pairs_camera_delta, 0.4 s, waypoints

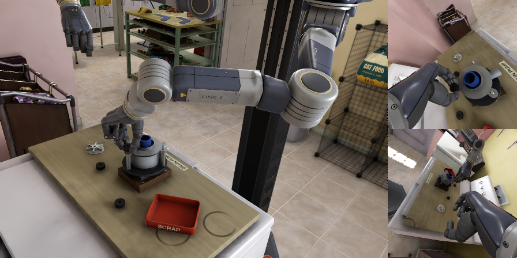R -331 -224 938, -7 87 49, 53 45 -72, 16, tips 17 25 107, 17 68 108, 6 43 74, -10 40 66, -22 39 60. L -163 42 760, -7 87 49, 75 37 -55, 18, tips 15 -30 124, 24 -63 125, 6 -64 125, -10 -40 64, -21 -40 57. Base. Camera 567, 7 -87 -49

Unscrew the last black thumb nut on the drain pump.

R: position x=-1 y=+0 z=+1 thumb thumb_x=+0 thumb_y=-1 thumb_z=+0 index index_x=+0 index_y=+0 index_z=+0 middle middle_x=+0 middle_y=+0 middle_z=+0 ring ring_x=-1 ring_y=+0 ring_z=+0 little little_x=+1 little_y=+0 little_z=+0 | L: position x=-1 y=-1 z=+1 rotation rx=+2.6 ry=-32.8 rz=-18.4 grip=-15 thumb thumb_x=+0 thumb_y=-8 thumb_z=-2 index index_x=-1 index_y=+5 index_z=-2 middle middle_x=+0 middle_y=+5 middle_z=-1 ring ring_x=+0 ring_y=+0 ring_z=-5 little little_x=+0 little_y=+0 little_z=-3 | base forward=+0 left=+0 turn_left=+0.0
